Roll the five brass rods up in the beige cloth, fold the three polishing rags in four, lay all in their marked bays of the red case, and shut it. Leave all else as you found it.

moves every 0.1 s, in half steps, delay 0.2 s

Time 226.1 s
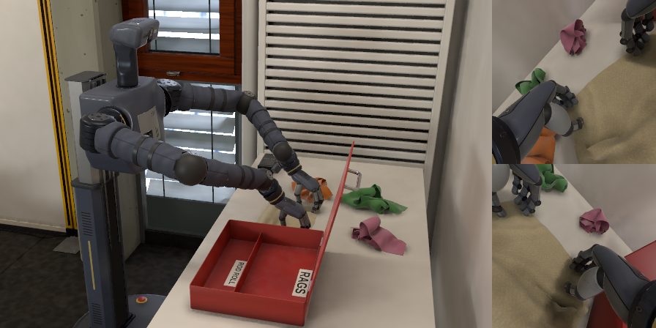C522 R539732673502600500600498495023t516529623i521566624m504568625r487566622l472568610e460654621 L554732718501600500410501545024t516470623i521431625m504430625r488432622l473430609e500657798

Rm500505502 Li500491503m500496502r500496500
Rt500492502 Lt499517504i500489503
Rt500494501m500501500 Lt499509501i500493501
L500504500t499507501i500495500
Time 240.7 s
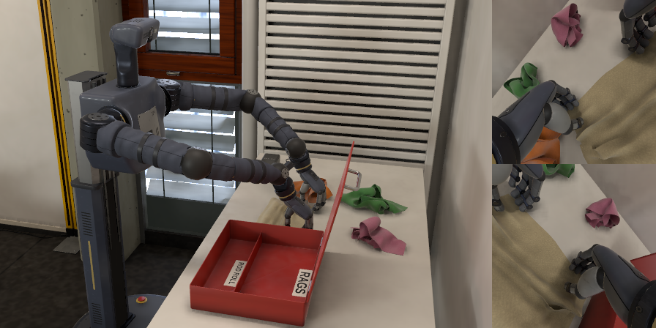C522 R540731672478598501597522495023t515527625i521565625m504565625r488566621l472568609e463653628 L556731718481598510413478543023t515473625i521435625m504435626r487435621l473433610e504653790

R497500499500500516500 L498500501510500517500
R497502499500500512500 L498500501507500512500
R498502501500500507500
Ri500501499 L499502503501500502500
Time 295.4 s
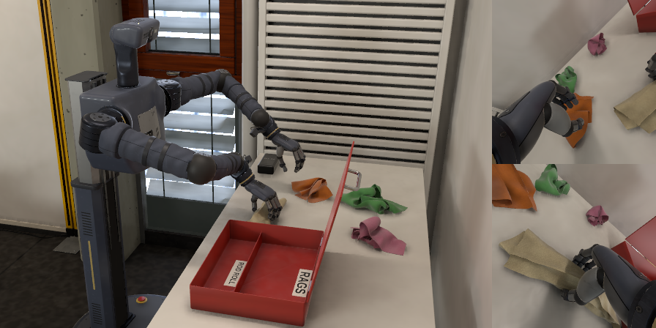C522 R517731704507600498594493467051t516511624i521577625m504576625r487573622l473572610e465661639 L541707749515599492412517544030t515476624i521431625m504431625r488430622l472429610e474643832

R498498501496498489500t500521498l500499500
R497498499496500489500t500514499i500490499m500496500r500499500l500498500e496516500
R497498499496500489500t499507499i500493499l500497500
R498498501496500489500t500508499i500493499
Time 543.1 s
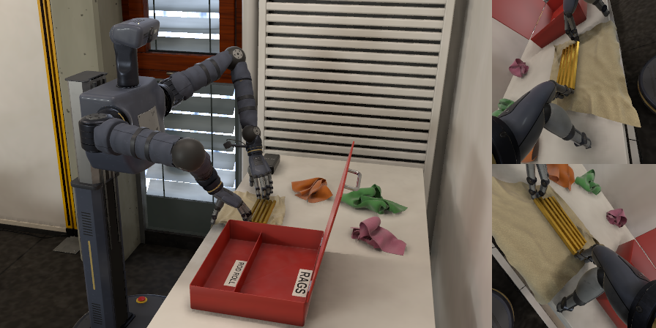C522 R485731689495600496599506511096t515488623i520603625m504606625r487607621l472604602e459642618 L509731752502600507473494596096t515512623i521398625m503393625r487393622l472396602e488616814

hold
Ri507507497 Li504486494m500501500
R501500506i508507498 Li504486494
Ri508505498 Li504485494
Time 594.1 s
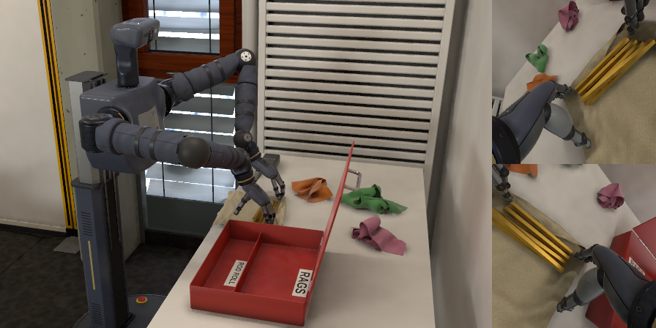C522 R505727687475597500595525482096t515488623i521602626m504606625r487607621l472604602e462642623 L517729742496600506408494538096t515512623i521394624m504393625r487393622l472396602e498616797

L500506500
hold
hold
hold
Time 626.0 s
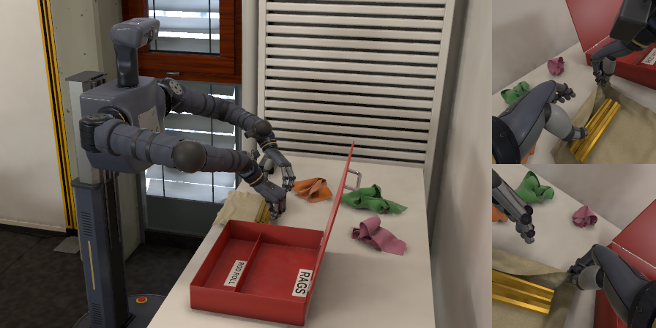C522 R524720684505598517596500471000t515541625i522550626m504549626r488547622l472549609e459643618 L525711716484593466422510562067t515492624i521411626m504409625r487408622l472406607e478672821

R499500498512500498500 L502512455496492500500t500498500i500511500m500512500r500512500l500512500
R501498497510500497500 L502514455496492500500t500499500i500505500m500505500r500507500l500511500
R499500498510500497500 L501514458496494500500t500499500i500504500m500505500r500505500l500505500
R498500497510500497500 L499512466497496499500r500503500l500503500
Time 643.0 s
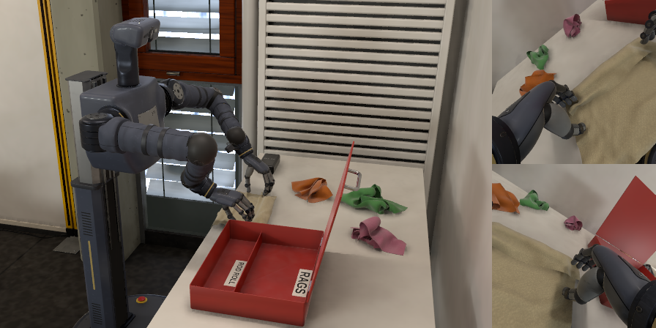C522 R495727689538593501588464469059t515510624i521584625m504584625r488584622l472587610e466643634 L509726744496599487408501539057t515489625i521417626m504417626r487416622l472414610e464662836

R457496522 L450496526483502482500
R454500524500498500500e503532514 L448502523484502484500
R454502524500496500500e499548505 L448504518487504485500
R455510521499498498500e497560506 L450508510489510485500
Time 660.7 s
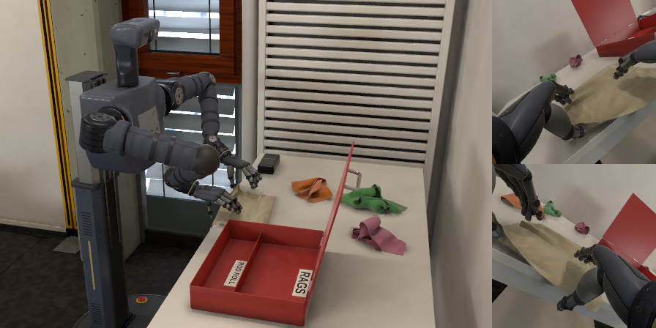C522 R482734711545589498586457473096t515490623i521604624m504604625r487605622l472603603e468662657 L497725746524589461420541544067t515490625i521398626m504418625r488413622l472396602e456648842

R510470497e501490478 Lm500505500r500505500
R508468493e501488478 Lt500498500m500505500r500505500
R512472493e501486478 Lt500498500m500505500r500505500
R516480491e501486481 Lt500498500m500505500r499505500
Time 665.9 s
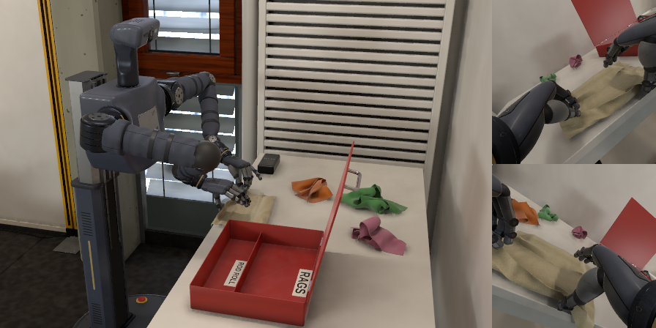C522 R489725708545589498586457473096t515490623i521604624m504604625r487605622l472603603e468656649 L497725746524589461420541544000t516456625i521442626m504451627r488453622l472396602e456648842

Lt499499499i500505499m500498498r500496500l498510505
R500500496 Lt499510498i500495499m500489498r500492500l501541508
R500500491 Lt499512498i500493500m500486499r500492500l501539507
R498500485 L499500503t500509498i500496499m500490500r500492500l503527502
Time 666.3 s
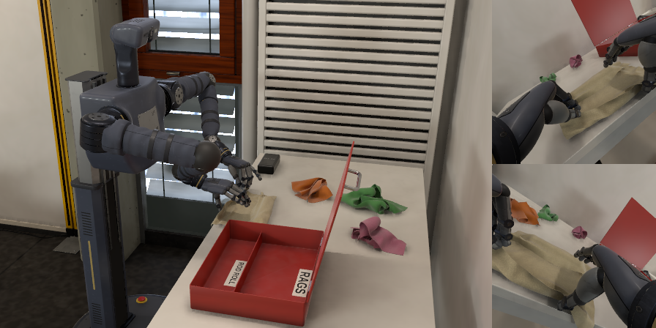C522 R489725708545589498586457473096t515490623i521604624m504604625r487605622l472603603e468656649 L497725746524589461420541544000t515457626i521447626m504451625r488451622l470401605e456648842

R497500479e500488488 Lt500503500i500499500m500498501r500495500l502511499
R496500477e501484490 L499500503
R497498479e501484490 L498500501t500498501m500502500
R499500478e500486488 L498500501
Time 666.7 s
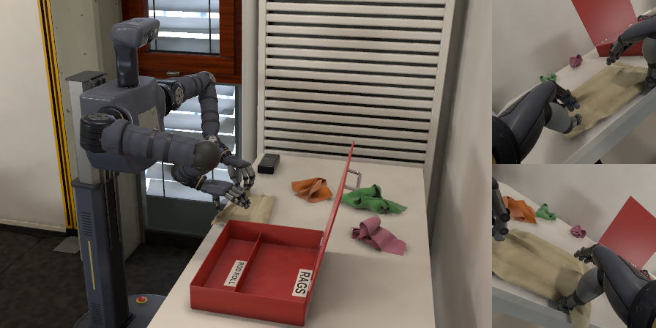C522 R488725704545589498586457473096t515490623i521604624m504604625r487605622l472603603e468654647 L497725746524589461420541544011t515466624i521442625m504440625r488442622l473437610e456648842

R498500476e500484488 L499500503m500501500
R496500477e500486491 L498500504
R494500478e500484493
R494500478e501482490 L499500503
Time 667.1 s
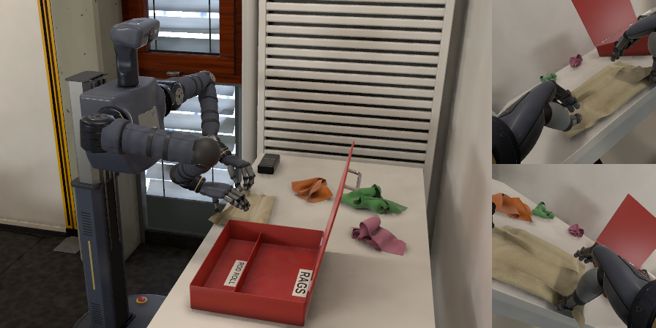C522 R488725700545589499586457473096t515490623i521604624m504604625r487605622l472603603e468651645 L496725747524589461420541544008t515465625i521442626m504441625r488442622l473439610e456647842

R496500477e500482493 L499500503
R496500481e500486493
R498498488e500490496
R498500492e500494500
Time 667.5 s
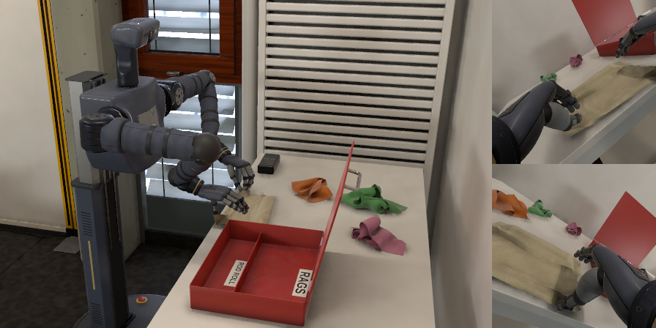C522 R487725695545589499586457473096t515490623i521604624m504604625r487605622l472603603e468647643 L496725748524589461420541544008t515465625i521442626m504442625r488442622l473439610e456646842

Re501496502 L498500501
hold
hold
hold
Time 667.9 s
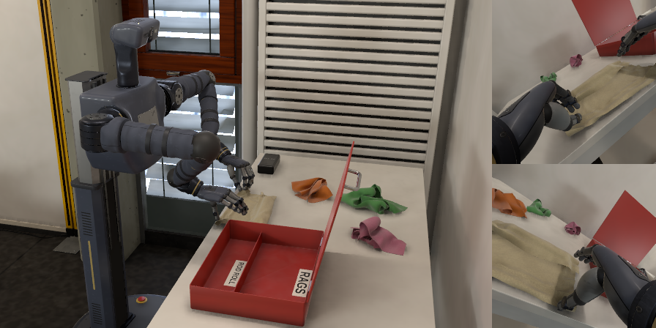C522 R486725693545589498586457473096t515490623i521604624m504604625r487605622l472603603e468646643 L496725748524589461420541544008t515465625i521442626m504442625r488442622l473439610e456646842

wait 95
R499498503t500503501i500498501m500498500r500498500l500499501 L506498499t500501500i500499500m500499500r500498500l500498500
R499498505501500502500t500514501i500487501m500489500r500490500l501492504e497510495 L513498495t500510500i500490500m500490500r500490500l500490500
R495498507t500516501i500485501m500487500r500488500l501491504e498512492 L519498494t500518500i500482500m500486500r500484500l500487500
R495498507501500502500m500487500r500488500l500492504e497514495 L522498494t500518500i500482500m500485500l499483500
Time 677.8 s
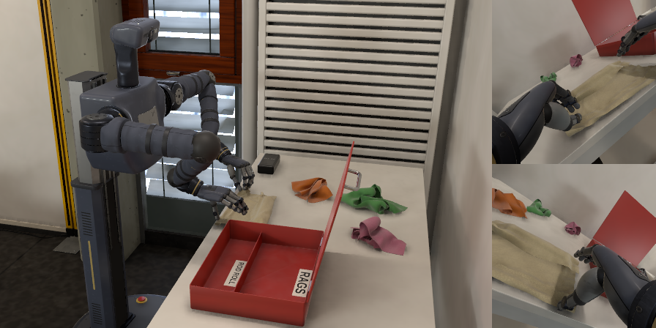C522 R486725694545589498586457473096t515490623i521604625m504604625r487605622l472603603e468646643 L496725748524589461420541544008t515465625i521442626m504442625r488441622l473439610e456646842

R497498511502500503500t500511500i500490500m500488501r500488500l500492503e499508494 L521498493501500502500m500488500r500488500l500488499
R500500509t500506500i500489500m500488500r500488500l500489502e499508494 L518498495
R500502507499500503500t500507500m500490500r500489500l500492501e499508498 L511498496
R501502506t500505500i500496500m500495500r500495500l500495500e499508498 L508500498l500499500
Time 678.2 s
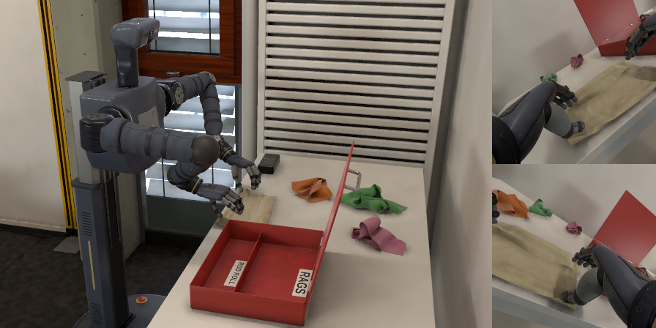C522 R485725696543590499587459472066t515507624i521588626m504589625r488590622l472593608e468648641 L501725746523589461420540544044t515483625i521423626m504426625r487425622l472422610e457648842

R503504505i500498500m500497500r500497500l500496500 L506506499
R505508504t500501500i500498500m500499500 L504510500
R506512506t501512499i500492499m500496499 L503512501
R506514503t500501500i500500499m500499500r500499500e503498510 L501514502501502502500
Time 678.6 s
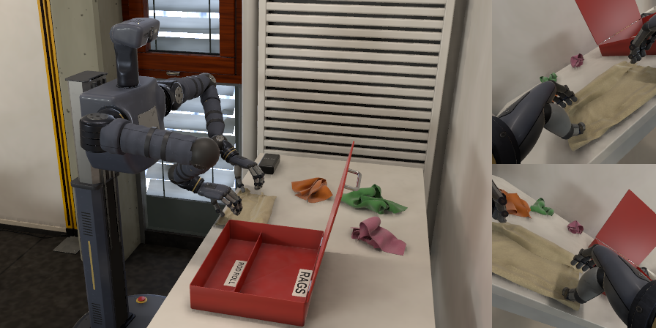C522 R486725697542591499587460472050t515514625i521579626m504579625r488580622l472583609e468650641 L503725746523589461420540544048t515485625i521422626m504422625r487421622l473419609e457650841

R507512500i500502500 L501512502
R505508501m500502500 L501508502500500500500
R501506502m500501500 L500506500
R500502500
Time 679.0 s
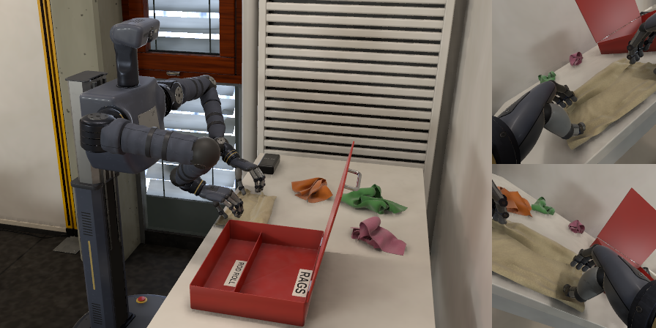C522 R487728698542591499587460472044t515518624i521577625m504577625r488579622l472581609e468650643 L504728746522590461420539545048t515485625i521422626m504422625r487421622l472419609e457652841

hold
Rt500499500
R500500500 L500500500
R497500502 L494500501t500502500
R492500502 L489500501
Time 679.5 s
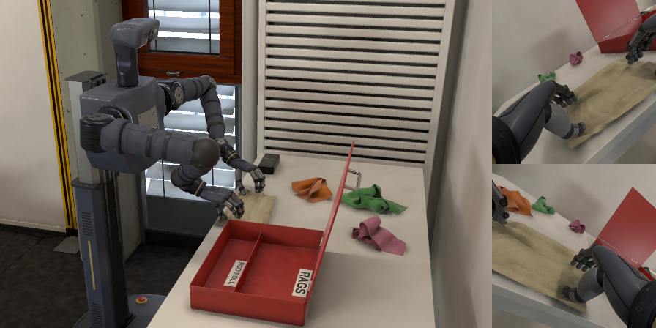C522 R487729698542591499587460472047t515516624i521579626m504578625r488579622l472581609e468651643 L504729746522589461420539545047t515484624i521422626m504422625r487421622l472419609e457652841

R488500502t500498500 L483500503
R484500504t500499500 L478502506
R481500504 L476502507
R481500504t500499500 L476500507t500503500
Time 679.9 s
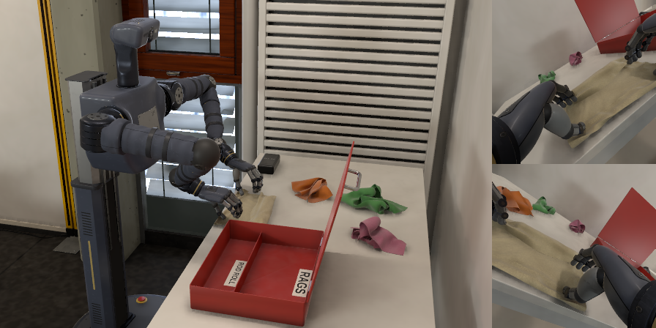C522 R486729699542591499587460472048t515516624i521579626m504578625r488579622l472581609e468651644 L501729747522589461420540545047t515484624i521422626m504422625r487421622l472419609e457651841

R481500504 L475500505
R481500504 L475500505
R481500506 L475500505
R478500506 L476500507
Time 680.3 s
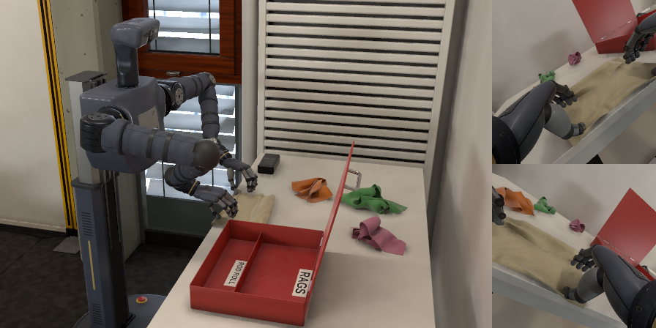C522 R481729699542591499587460472048t515515624i521579626m504578625r488579622l472581609e468653646 L496729748523589461420540545047t515484624i521422626m504422625r487421622l472419609e456649842

R478502506 L476502507
R478500506t500501500 L475502505
R478500506 L475500505t500499500
R478500506 L478498506
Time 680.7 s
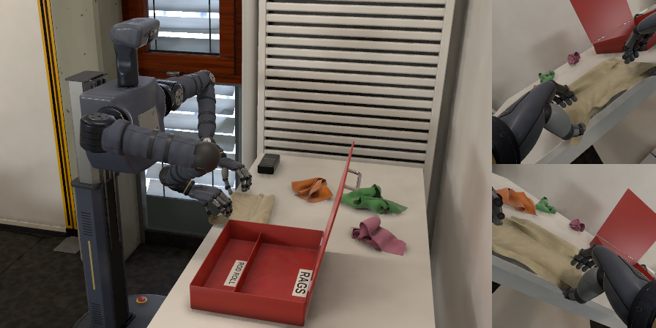C522 R477729701542591499587460472049t515515624i521579626m504578625r488579622l472581609e468655648 L490729749523589461420540545049t515486624i521422626m504422625r487421622l472419609e456646842

R480500505 L480500505
R486500503 L486500503
L494500501
R498500501
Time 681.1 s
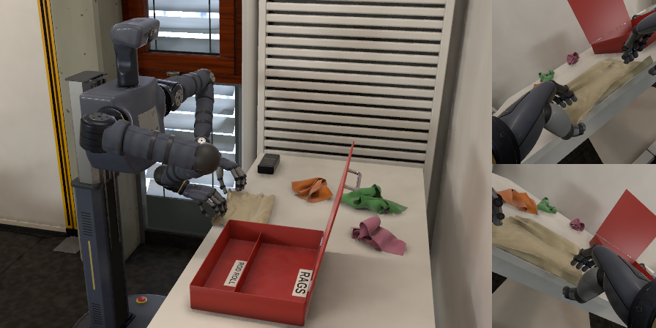C522 R472729702542591499587460472048t515516624i521579626m504578625r488579622l472581609e468658650 L485729751523589461420540545048t515485624i521422626m504422625r487421622l472419609e455645842

hold
hold
hold
hold
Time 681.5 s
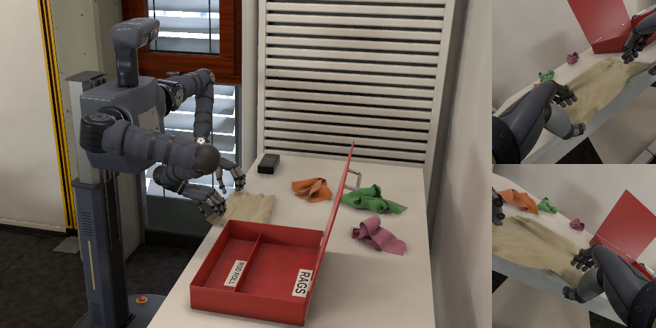C522 R472729702542591499587460472048t515516624i521579626m504578625r488579622l472581609e468658651 L485729751523589461420540545048t515485624i521422626m504422625r487421622l472419609e455645842

L500500500
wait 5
R503500505t500492500i500507500m500508500r500507500l500508500e498508497 L500502500t500507500i500493500m500492500r500493500l500493500
R506500515t500484500i500516500m500516500r500516500l500512499e499510498 L501504497t500515500i500484500m500484500r500484500l500488499
R509504520t500484500i500516500m500516500r500516500l500512498e500508504 L502506496t500516500i500484500m500484500r500484500l500488498
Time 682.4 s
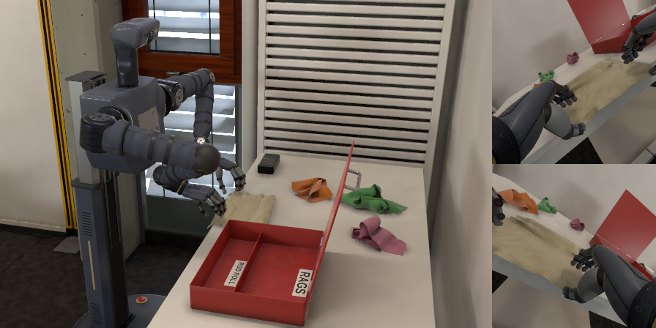C522 R472729702542591499587460472048t515516624i521579626m504578625r488579622l472581609e468658651 L485729751523589461420540545048t515485624i521422626m504422625r487421622l472419609e455645842

R514506524l500508497e500508512 L503508498
R516508523e500508512 L505512497l500496498
R514510520e499508510 L507514496
R514518517e500506512 L507518496
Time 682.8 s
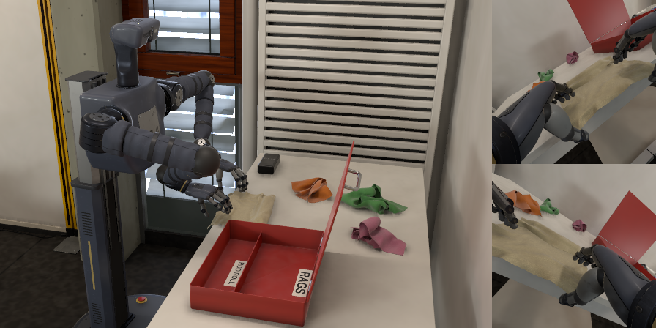C522 R475730707542591499587460472081t515499625i521595626m504595625r488595622l472595607e467661652 L486731750522589461420540545081t515501624i521405626m504405626r487405622l472407608e455647842

R515524514 L510522497
R517520509 L513516495
R521510504 L518508495
R522502499 L521502493
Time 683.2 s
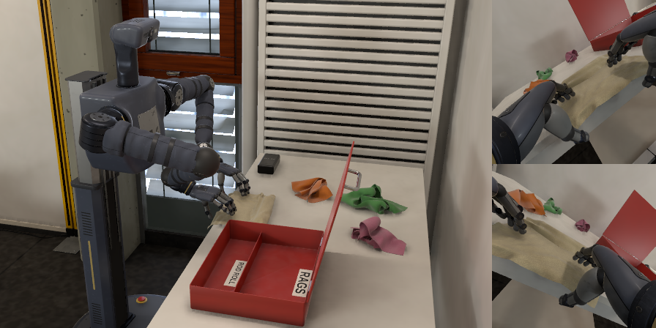C522 R478734711542591499587460472082t515499624i521596626m504595625r488596622l472596606e467663655 L488735749522589461420540545082t515502624i521405626m504405625r487404622l473407608e455651842

R523494496 L521494493
R516484496e503488485 L513482495
R508474498e501492481 L506472499
R503470498e501492481 L506470499
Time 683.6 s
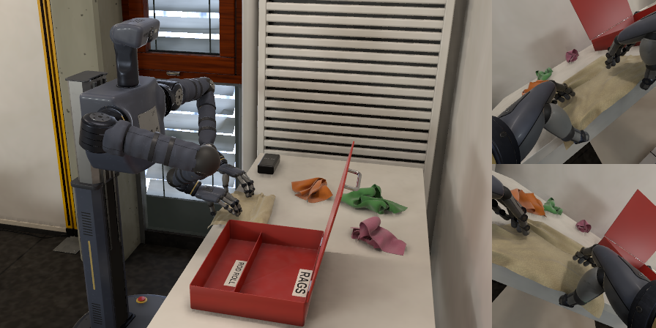C522 R483734710542591499587460472082t515499624i521596626m504595625r488596622l472596606e468661655 L492734748522589461420540545082t515502624i521405626m504405625r487404622l473407608e455653842

R507472496e501492481 L508470498
R509480495e500494484 L507476496
R509488495 L505484497
R505494497 L504494500
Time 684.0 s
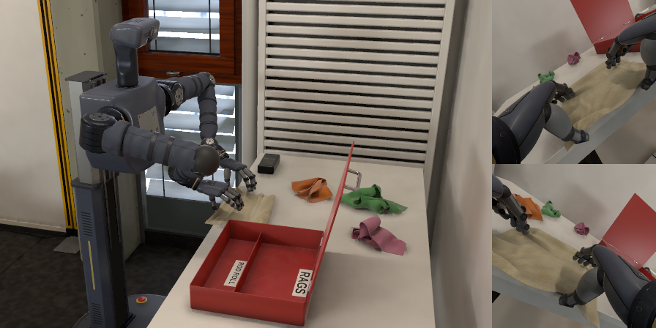C522 R484728710542591499587460472082t515499624i521596626m504595625r488596622l472596606e468660651 L494728748523589461420540545082t515502624i521405626m504405625r487404622l473407608e456649842

L502498499
hold
hold
R492502502t500504500i500497500m500496500r500496500 L491504505t500495500i500503500m500504500r500504500l500505501
R486506503t500512500i500489500m500488500r500488500l500493503 L481510511t500488500i500511500m500512500r500512500l500513501
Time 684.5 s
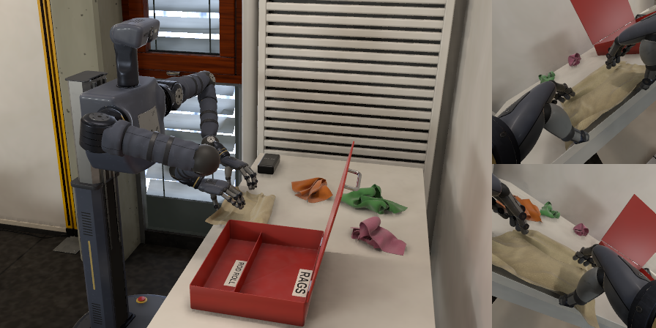C522 R485727709542591499587460472082t515499624i521596626m504595625r488596622l472596606e468658649 L494727747523589461420540545082t515502624i521405626m504405625r487404622l473407608e456647842

R483508503i500489500m500488500 L476512514t500488500l499513501
R485506502t500511500i500489500m500488500r500488500l500492502 L477512513t500488500i500510500m500512500r500512500
R485506502t500510500i500489500m500488500r500488500l501488501 L477512513t500489500i500510500m500512500r500512500l499509499
R486508503t500510500i500489500m500488500r500488500l500489500e501502511 L479510512t500489500i500511500m500512500r500512500l500511500
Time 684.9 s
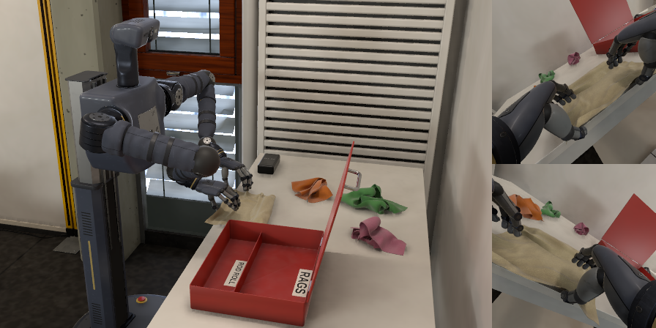C522 R482728710542591499587460472061t515509624i521585626m504584625r488585622l472591609e467660650 L490729750523589461420540545061t515491624i521415626m504416626r487415622l473421610e456646842

R490504503t500509500i500494500m500495500r500495500l500489500 L488506507t500490500i500512500m500513500r500512500l500512500
Rt500502500i500494500m500496500r500496500l500496500 Lt500490500i500513500m500513500r500512500l500512500
Rt500503500l500496500 Lt500490500i500514500m500513500r500512500l500505500
Rt500503499i500496499r500494500l500493500 Lt500490500i500513500m500506500r500511500l501506500
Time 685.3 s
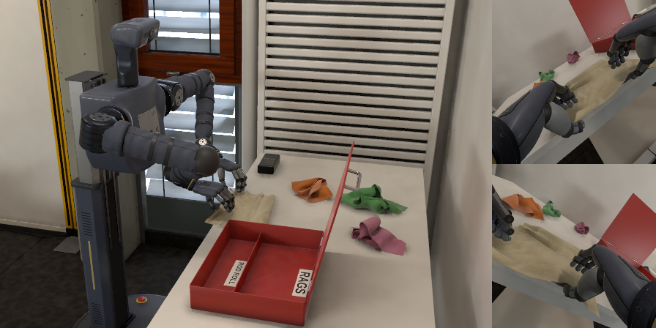C522 R480729711542591499587460472039t515520625i521575626m504573625r488574622l472577609e467661653 L487730752523589461420540545035t515479624i521428626m504430626r487429622l472433609e455645842

Rt501515497i500492498m500495499r500494500l500492500 Lt500489500i500507500m500506500r500506500
Rt500501500i500501500m501500500r500501500l501500500 Lt500496499i500504499m500503499r500507500l500507500
Ri500502501m500501500l500503500 Lt502482493i499512495m500509497r500508500l500507500
Ri500504501 Lt504469485i499520492m501513495r500508500l500507500
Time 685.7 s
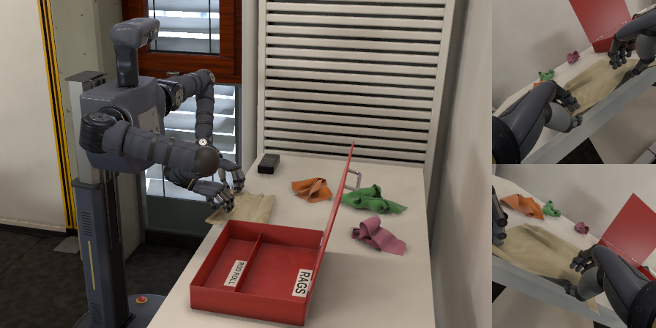C522 R480729710542591499587460472026t515527623i521567624m504569625r488568622l472570609e467661653 L487730752523589461420540545011t515467625i521441626m504441626r487441622l473440609e455646842

Lt504470485i499518492
Lt503476488i499516493
Lt503482491i499514494m500504498r500502500l500502500
L498500501t503485494i500513495m500504499
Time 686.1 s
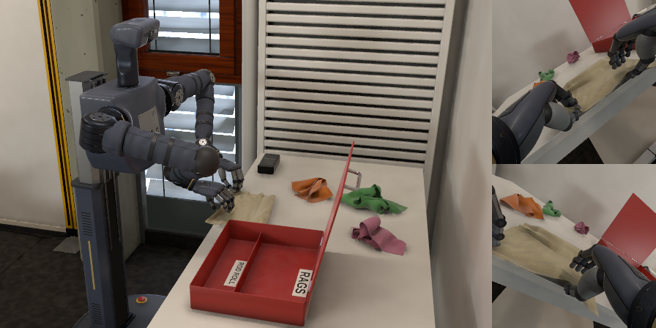C522 R480729710542591499587460472034t515522624i521571626m504571625r488572622l472573609e467661653 L487730752523589461420540545000t515457621i520446624m505449623r487450622l472447609e455646842

Lt503486494r500502500l500502500
L497500499t502487495i499513496
L497500499r500502499l500502500
Lt502487495
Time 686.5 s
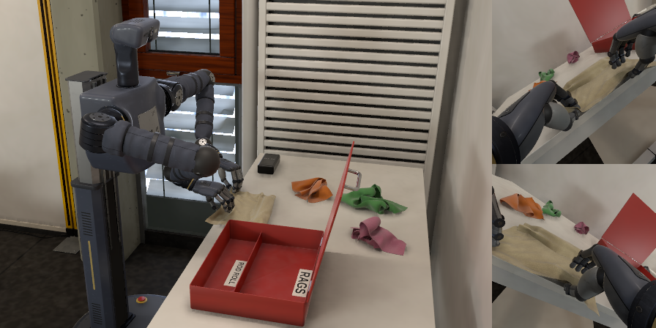C522 R480729710542591499587460472034t515522624i521571625m504571625r488572622l472573609e467661653 L487730752523589461420540545000t515457621i520446625m505450624r487451622l472449609e455645842

Lm500504499
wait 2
R499500494 Lm500504498
R498502488
R496502481 Lt502486495
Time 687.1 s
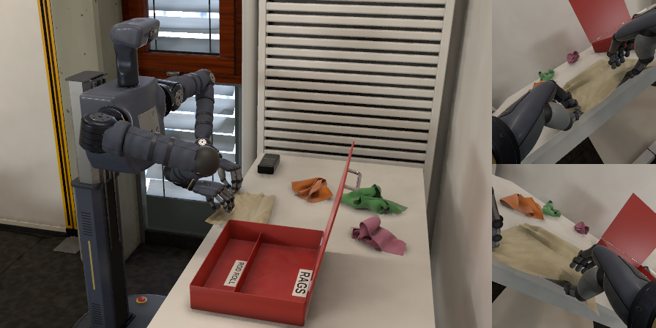C522 R480729710542591499587460472034t515522624i521571626m504571625r488572622l472573609e467661653 L487730752523589461420540545000t515458622i521447626m505450624r487453621l472451609e455646842

R495500480e503486489
R494500478e504482491
R493500476e503484489 Li499513495
R493500476e504484486 Lm500505498
